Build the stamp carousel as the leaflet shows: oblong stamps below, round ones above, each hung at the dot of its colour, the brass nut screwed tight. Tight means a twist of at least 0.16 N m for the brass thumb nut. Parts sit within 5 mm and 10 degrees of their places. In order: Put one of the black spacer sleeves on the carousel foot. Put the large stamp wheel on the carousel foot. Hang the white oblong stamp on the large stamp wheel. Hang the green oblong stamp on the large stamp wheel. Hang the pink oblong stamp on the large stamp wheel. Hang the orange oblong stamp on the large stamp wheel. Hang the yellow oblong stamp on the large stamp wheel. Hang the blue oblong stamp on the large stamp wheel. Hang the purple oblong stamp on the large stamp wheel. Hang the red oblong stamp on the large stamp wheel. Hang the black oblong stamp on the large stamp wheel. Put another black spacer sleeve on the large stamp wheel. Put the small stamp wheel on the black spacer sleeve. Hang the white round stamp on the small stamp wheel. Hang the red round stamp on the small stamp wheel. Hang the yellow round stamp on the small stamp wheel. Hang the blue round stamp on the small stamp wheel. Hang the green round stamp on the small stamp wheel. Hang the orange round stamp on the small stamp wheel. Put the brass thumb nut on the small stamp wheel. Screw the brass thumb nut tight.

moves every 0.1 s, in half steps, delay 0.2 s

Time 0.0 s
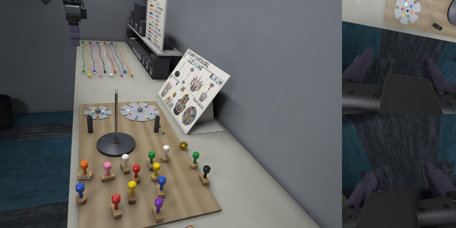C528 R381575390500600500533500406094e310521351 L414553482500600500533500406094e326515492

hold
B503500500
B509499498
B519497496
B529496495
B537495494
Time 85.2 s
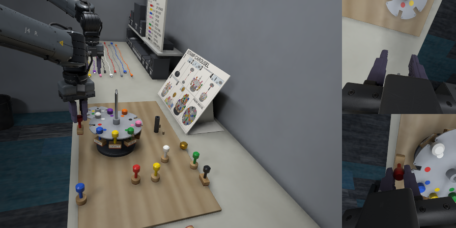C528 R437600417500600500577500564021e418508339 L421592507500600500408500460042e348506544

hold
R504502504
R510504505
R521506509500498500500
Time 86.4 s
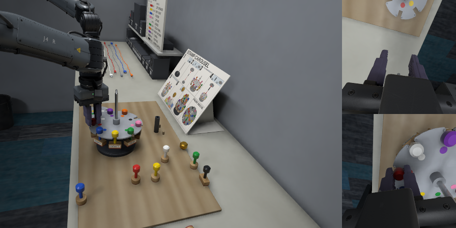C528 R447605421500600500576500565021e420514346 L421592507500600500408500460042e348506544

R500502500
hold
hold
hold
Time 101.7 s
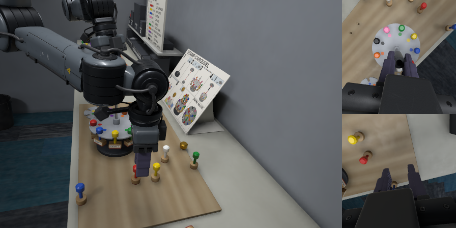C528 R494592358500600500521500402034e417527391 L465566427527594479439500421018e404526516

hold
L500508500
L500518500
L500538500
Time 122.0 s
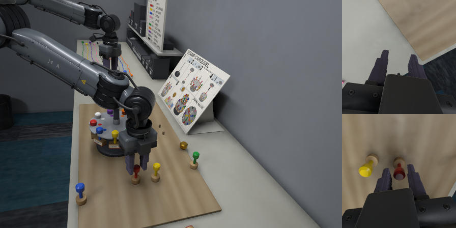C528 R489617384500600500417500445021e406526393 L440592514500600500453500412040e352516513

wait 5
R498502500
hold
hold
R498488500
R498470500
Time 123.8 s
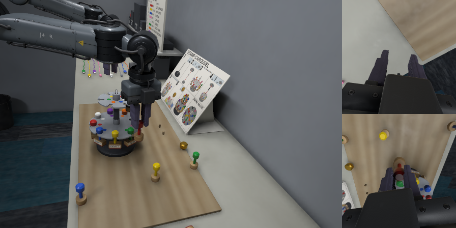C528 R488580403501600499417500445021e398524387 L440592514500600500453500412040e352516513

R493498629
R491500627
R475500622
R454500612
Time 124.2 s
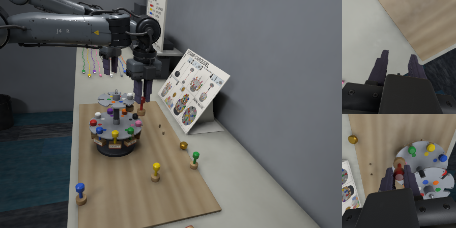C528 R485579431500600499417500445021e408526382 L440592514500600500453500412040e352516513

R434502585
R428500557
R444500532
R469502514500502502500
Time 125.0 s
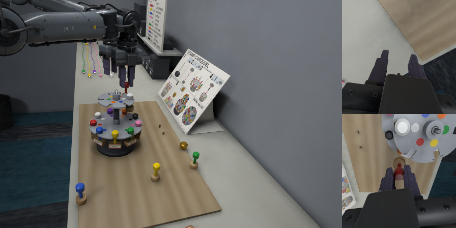C528 R469579449500600500416500445021e413526379 L440592514500600500453500412040e352516513

hold
R500500496
R499500488
R496500476
R494502466
R493504462
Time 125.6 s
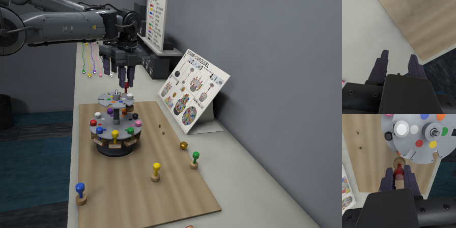C528 R469579446500600500416500445021e411525377 L440592514500600500453500412040e352516513

R493504464
R494504474
R497508486500500500512
R500508494
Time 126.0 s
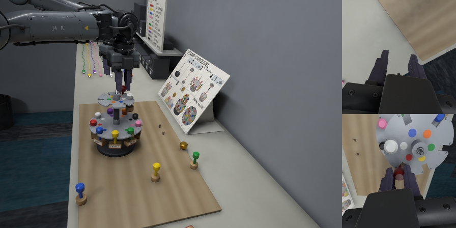C528 R467580439500600500416500445021e405524373 L440592514500600500453500412040e352516513

R500506498
hold
hold
hold
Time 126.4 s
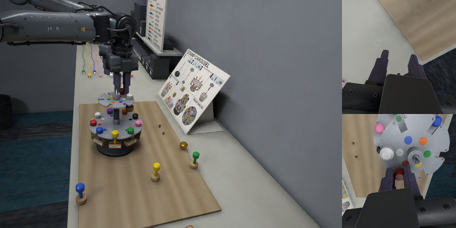C528 R467581438500600500416500445033e404524373 L440592514500600500453500412040e352516513

hold
hold
R500484500e498500500
R502470502e502500498
R505470510500498500500e510502503
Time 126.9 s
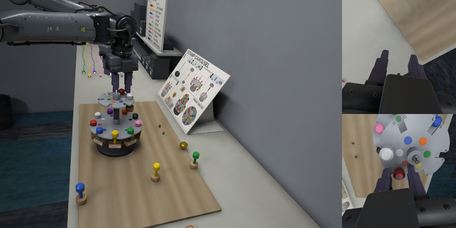C528 R467579438500600500416500445033e404524373 L440592514500600500453500412040e352516513

R513478517500494500500e519506513
R542486529500488500500e531512538
R570496529500482500500e538514559
R585498488500476500500
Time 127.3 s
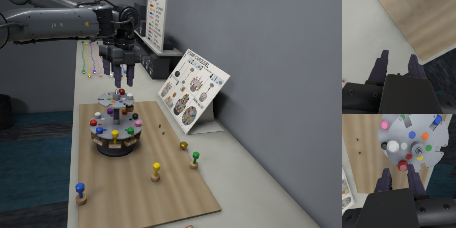C528 R471575441500600500419500441033e409525377 L440592513500600500453500412040e352516513

R584500436500472500500
R567500401500472500500
R550500386500472500500
R542500381500472498500
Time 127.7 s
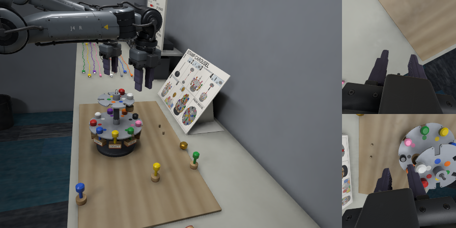C528 R489575431499600500433500426033e410526386 L440592514500600500453500412040e352516513

R542506379500472498500
R542524381498472498500
R540544387498474498500
R533570405498478500500
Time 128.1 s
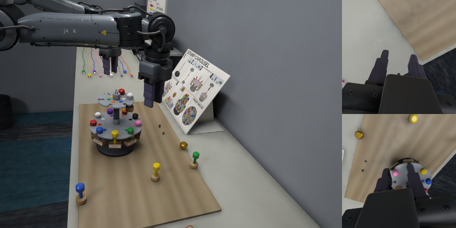C528 R498577405500600501450500413033e409526392 L440592514500600500453500412040e352516513

R525590428498484500500
R515596457498490498500
R505592482
R500576494
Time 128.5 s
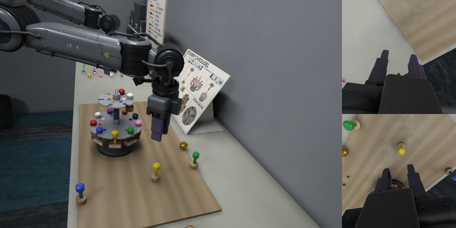C528 R504598389500600500462500408033e415527392 L440592514500600500453500412040e352516513

R500552498
R502526498
R500510500
hold
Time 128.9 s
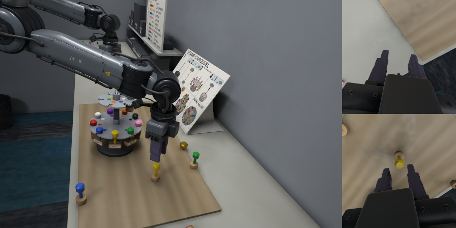C528 R504607388500600500462500408033e417527390 L440592514500600500453500412040e352516513

hold
hold
R500514500
R500532500
R500542500
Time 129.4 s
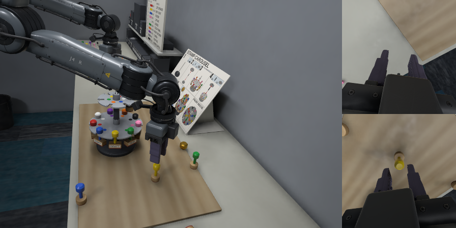C528 R504609388500600500462500408033e417527390 L440592514500600500453500412040e352516513

R500542500502500500467
R500528500
R500512500500500500500
hold
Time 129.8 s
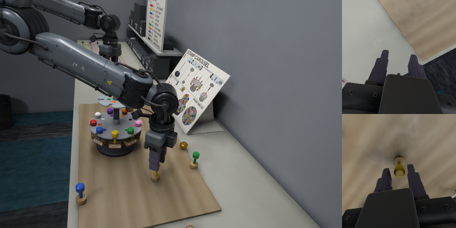C528 R504617388500600500462500408033e420527389 L440592514500600500453500412040e352516513

hold
hold
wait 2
R500488500
R500470500
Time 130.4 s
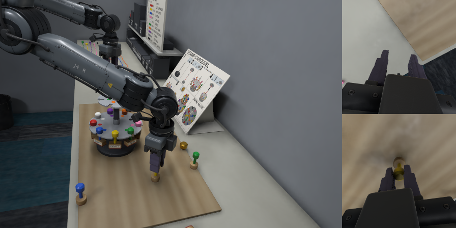C528 R504618388500600500462500408021e420527389 L440592514500600500453500412040e352516513

R500436500
R496402502
R480382507
R459382515
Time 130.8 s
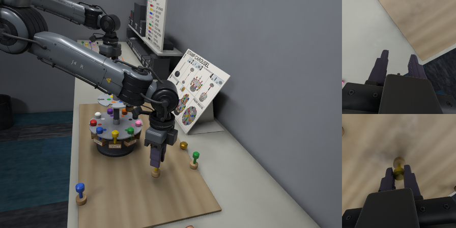C528 R504607388500600500462500408021e415527391 L440592514500600500453500412040e352516513

R428398527
R403420539
R387454544
R383484546e394464475
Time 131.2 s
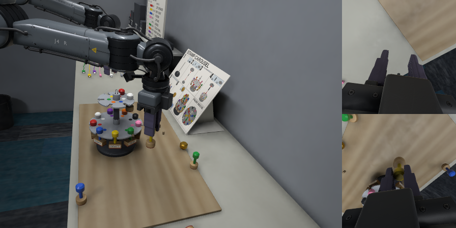C528 R489581394501600500462500408021e398524393 L440592514500600500453500412040e352516513

R383498546e399454455
R383500548e413448426
R388500554e444448392
R396500565e494458364
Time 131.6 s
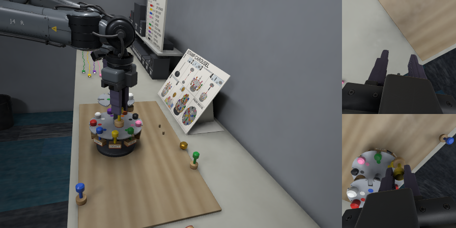C528 R463579404500600500462500408021e376514381 L440592514500600500453500412040e352516513

R418500590e561486371
R443500606
R478502612
R506502610
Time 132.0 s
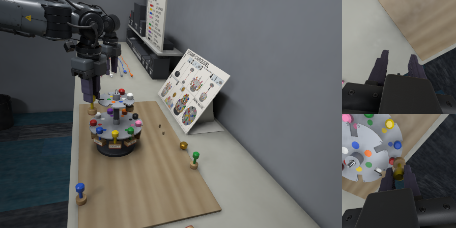C528 R446579419501600499462499408021e389511353 L440592513500600500453500412040e352516513

R522500585
R524500550
R514500521
R506500506
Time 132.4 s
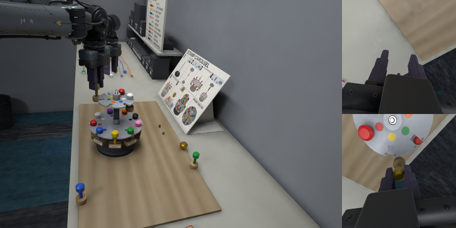C528 R448579440500600500462500408021e401520363 L440592514500600500453500412040e352516513

hold
hold
hold
R504500498
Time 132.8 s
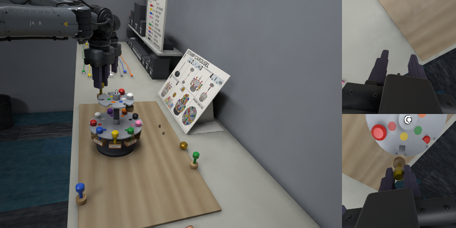C528 R448579441500600500462500408021e401520364 L440592514500600500453500412040e352516513

R510502493
R519504487
R527504478
R528504474
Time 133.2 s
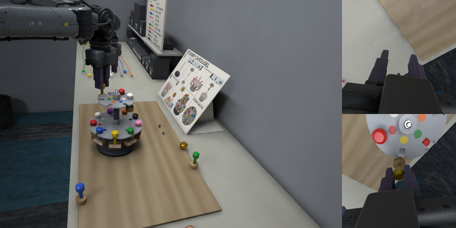C528 R452579439500600500462500408021e400520365 L440592514500600500453500412040e352516513

R526504476
R517506485
R510508493500500500512
R506508498
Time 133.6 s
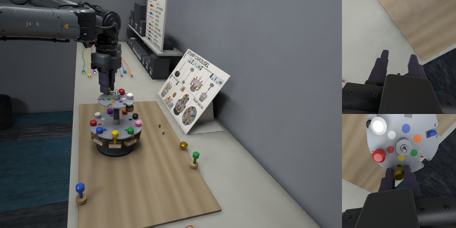C528 R456580435500600500462500408021e396520367 L440592514500600500453500412040e352516513

R502506498
hold
hold
hold
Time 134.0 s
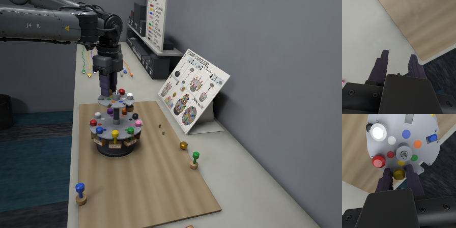C528 R457582434500600500462500408033e396520368 L440592514500600500453500412040e352516513

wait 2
R500484500
R498470502
R490470505498502498500
R478476506498506496500
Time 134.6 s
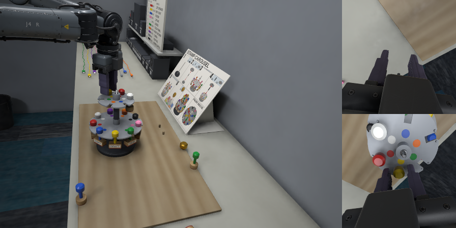C528 R456578435500600500462500408033e396520367 L440592514500600500453500412040e352516513

R456486495497512492500
R432496479495520490500
R445502434493524488500
R474502394491528489500
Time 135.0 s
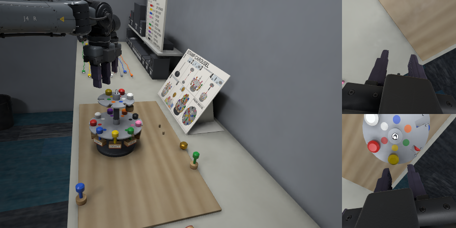C528 R445575431507600496451500413033e406516353 L440592514500600500453500412040e352516513

R501500376491530489500
R517498372491528487500
R525498374489528487500
R527500372487528489500
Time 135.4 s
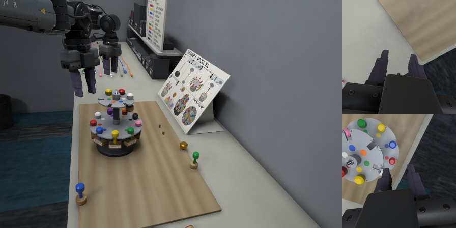C528 R445575408514598488435500424033e415499329 L440592514500600500453500412040e352516513

R525510372487528489500
R525524374487528489500
R526550384487526491500e453476491
R519576402489522493500e470502506
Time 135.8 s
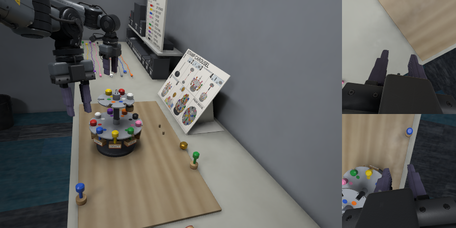C528 R452579376518595474419500442033e409485319 L440592513500600500453500412040e352516513

R517590433492514495500e493528519
R508594465496508496500e502542528
R503588488e506546532
R500574496e506542530
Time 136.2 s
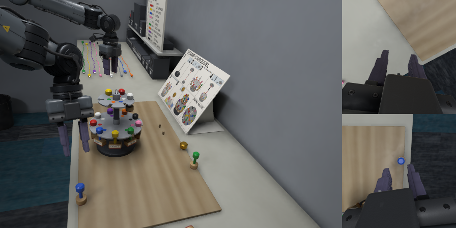C528 R455596364519593468414500450033e405489323 L440592514500600500453500412040e352516513

R498546500
R500518502500500500500
R500504500
hold
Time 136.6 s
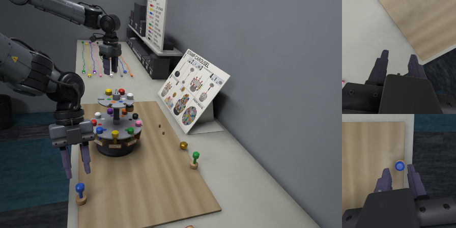C528 R455607363519593468413500450033e405495327 L440592514500600500453500412040e352516513

hold
R502516496
R503532490
R507540487
R509540485500500500467
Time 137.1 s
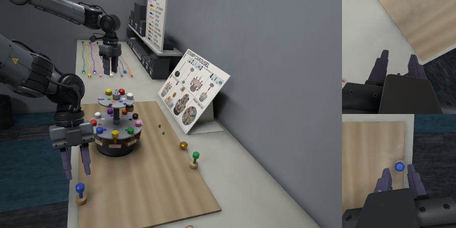C528 R455611362519593468413500450033e405497329 L440592514500600500453500412040e352516513

R505526490
R502510496
hold
hold
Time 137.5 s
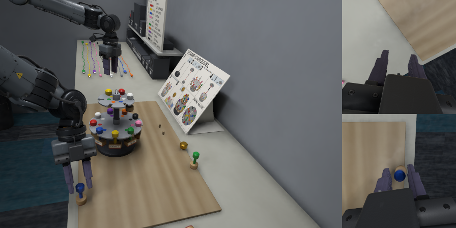C528 R456617360519593467413500450033e405500331 L440592514500600500453500412040e352516513

R500500500
hold
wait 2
R500488500
R500470500
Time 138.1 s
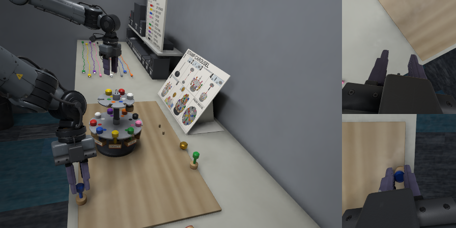C528 R456617360519593468413500450021e405500331 L440592514500600500453500412040e352516513

R500434500e500462468
R502402504e497444456
R511384517e493448462
R521382539e487468481
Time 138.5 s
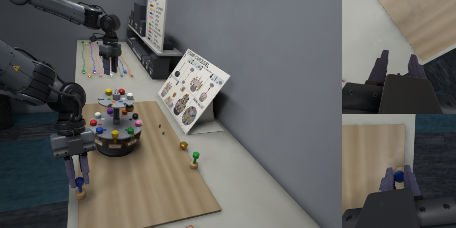C528 R456603361519593468413500450021e404492325 L440592514500600500453500412040e352516513

R535396568e496508506
R547420593
R556454606
R560482612
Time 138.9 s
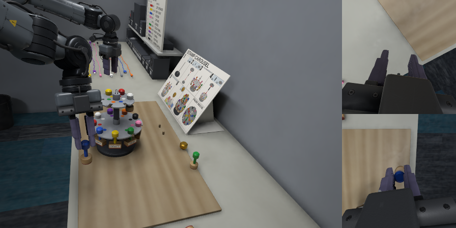C528 R463580374519593468413500450021e405492325 L440592514500600500453500412040e352516513

R558496614e560588582
R556500612e557580590
R549500599e554560582
R542498581
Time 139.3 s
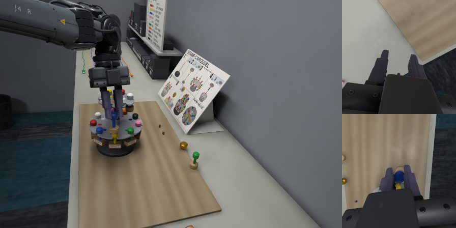C528 R474578396519593467413500450021e419510341 L440592514500600500453500412040e352516513

R526500550
R512500523
R503500508
R500500502
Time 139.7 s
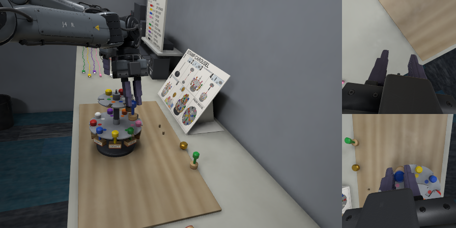C528 R482578411519593467413500450021e426517352 L440592514500600500453500412040e352516513

hold
hold
hold
hold
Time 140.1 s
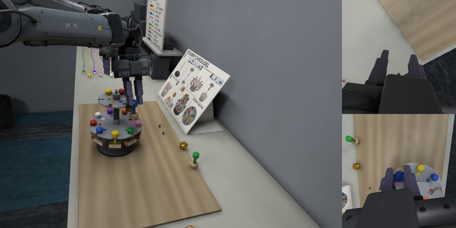C528 R482578411519593468413500450021e426517352 L440592514500600500453500412040e352516513

R496500502
R490500507
R481502515
R473504522
R472504524
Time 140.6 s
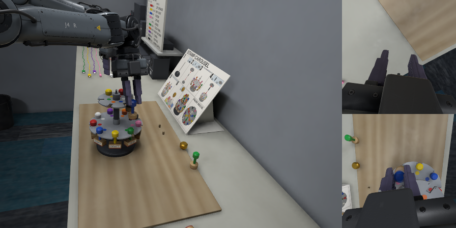C528 R479578414519593468413500450021e427517352 L440592514500600500453500412040e352516513

R473502522
R481506517
R489510511500500502513
R494508504
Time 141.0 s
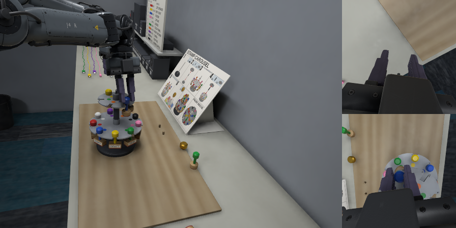C528 R474580418519593467413500450021e429517353 L440592514500600500453500412040e352516513

R498506500500500500500
hold
hold
hold
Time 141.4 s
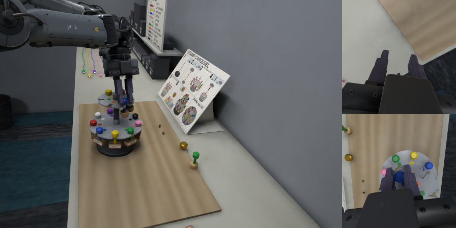C528 R474581418519593467413500450034e429517354 L440592514500600500453500412040e352516513

hold
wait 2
R500484500
R502470500
R508470499500494500500
